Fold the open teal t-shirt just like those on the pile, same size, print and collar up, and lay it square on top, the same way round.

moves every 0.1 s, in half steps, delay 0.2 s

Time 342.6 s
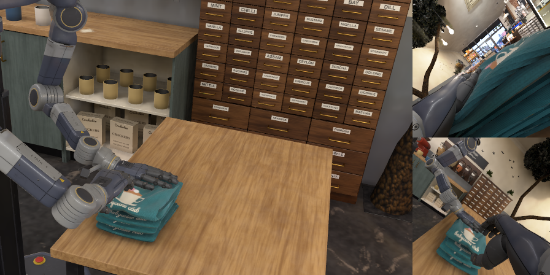C527 R455678499514584553522445581051t514514625i521581625m504580626r487581622l472582610e385606456 L474711551553584486419555522027t555396574i526359601m504347602r482355597l461380589e378668626

L499502503i500497496
Lt501501500
L499502503
L499502503t501500500i501497496
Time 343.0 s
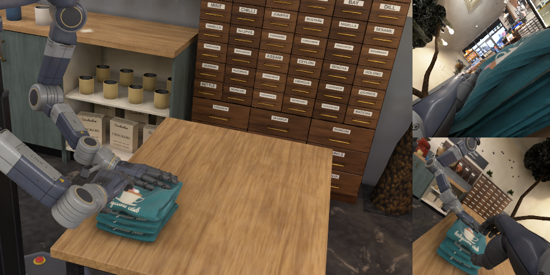C527 R455678499514584553522445581051t514514625i521581625m504580626r487581622l472582610e385606456 L474711551553584486419555522027t555396574i526360602m504347602r482355597l461380589e378668626

Li500501500
Li501497496
Lt499500500
L499502503
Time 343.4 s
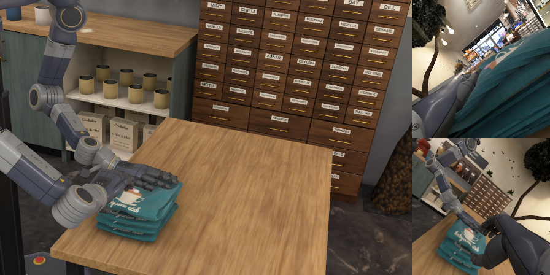C527 R455678499514584553522445581051t514514625i521581625m504580626r487581622l472582610e385606456 L474711551553584486419555522027t556396574i526361602m504347602r482355597l461380589e378668626

hold
Li500501500
Li500497496
Lt501500500
hold
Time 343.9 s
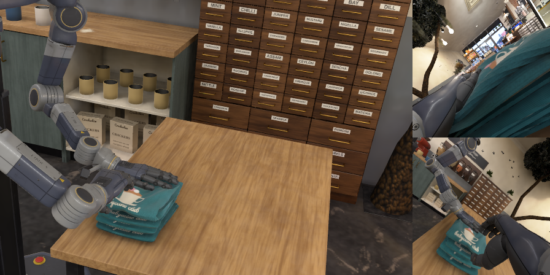C527 R455678499514584553522445581051t514514625i521581625m504580626r487581622l472582610e385606456 L474711551553584486419554522027t555396574i527360601m504347602r482355597l461380588e378668626

hold
hold
Li500501500
hold
Li500497496
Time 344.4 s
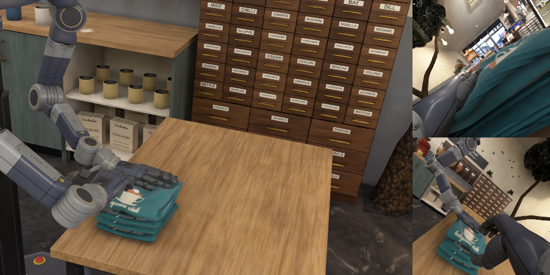C527 R455678499514584553522445581051t514514625i521581625m504580626r487581622l472582610e385606456 L474711551553584486419554522028t556396574i526359600m504347602r482355597l461379588e378668626

Li501495493
Li501494492
L499504503501500502500i501496495
L499506503502500503500i500501500
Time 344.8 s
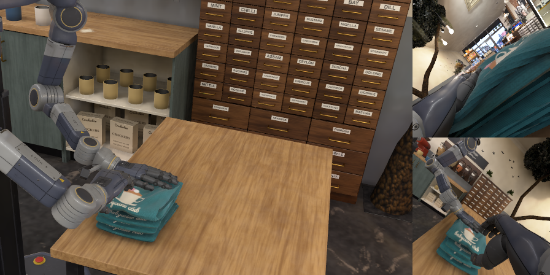C527 R455678499514584553522445581051t514514625i521581625m504580626r487581622l472582610e385606456 L474711551553584486419555522028t556396574i526359601m504347602r482355597l461379588e378668626

L497506502501500504500i500501500
L497506502501500504500i500501500
R499498503 L498506504503500505500t499500501i500495494l499498497
L498508504503500505500i500495493
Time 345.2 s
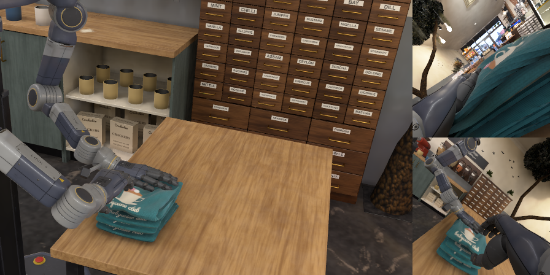C527 R455678499514584553522445581051t514514625i521581625m504580626r487581622l472582610e385606456 L474712551550586486417552522027t556396574i526361602m504347602r482355597l461379588e378667625

L498508504501500504500i500496493
L498506504501500504500t501501501i501499497
L498508504502500503500i501499496
Li501499496
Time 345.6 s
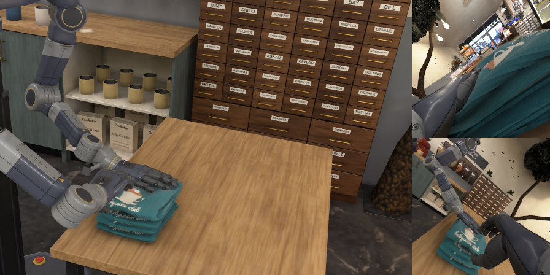C527 R455678499514584553522445581051t514514625i521581625m504580626r487581622l472582610e385606456 L473712551546588487415548523029t556396574i526357598m504347602r482355597l460379588e376667623

Li501499495
L499506503
L499502503t500500501i500498498
L499498503i500501504
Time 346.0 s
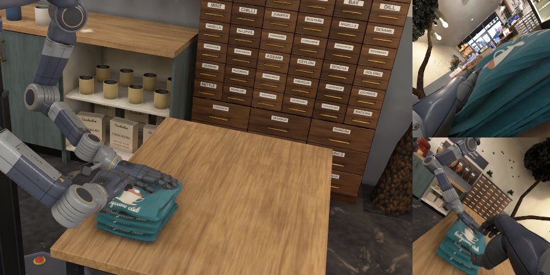C527 R455678499514584553522445581051t514514625i521581625m504580626r487581622l472582610e385606456 L473713551545588487415547523030t556396574i527356593m504347602r482355597l460379588e376667623

L499494503t501501500m501500501
L501488504i500501503
L499480503500500500500t499500500i500501502
L498474501
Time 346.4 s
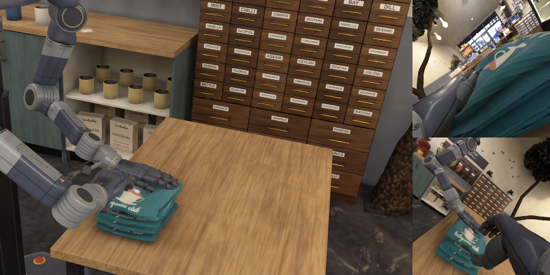C527 R455678499514584553522445581051t514514625i521581625m504580626r487581622l472582610e385606456 L473712551545588488415547523030t556396574i527356595m505346602r482355597l460379588e376667622

L498468501m499500500
L497464502m499500499
L498464504e488494489
L499468503
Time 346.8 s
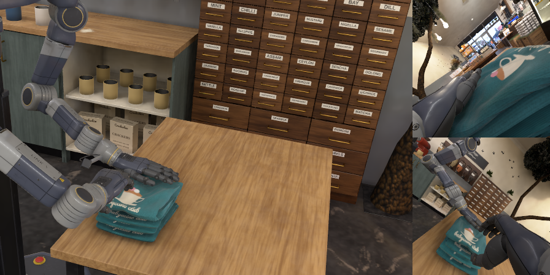C527 R455678499514584553522445581051t514514625i521581625m504580626r487581622l472582610e384606456 L473706551545588488415547523030t555396574i527356597m504347602r482355597l460379588e374666621

L499474503
L499480503
L498488501
hold
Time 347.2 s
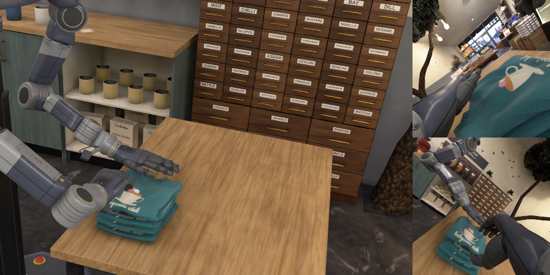C527 R455678499514584553522445581051t514514625i521581625m504580626r487581622l472582610e384606456 L473699551545588488415547523030t555396574i527356597m504347602r482355597l460379588e372665620

hold
hold
Re491520501
Re478540503
Re474548505
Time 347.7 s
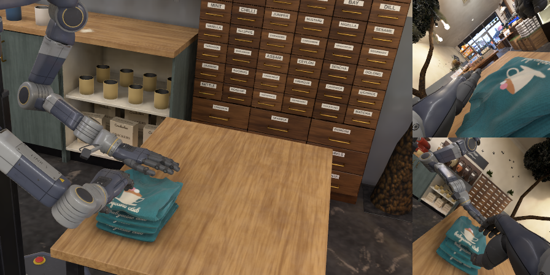C527 R455678499514584553522445581051t514514625i521581625m504580626r487581622l472582610e385606456 L473698551545588488415547523030t555396574i527356597m504347601r482355597l460379588e371665620

Re472552509
Re479554512
Re481552515
Re483552518
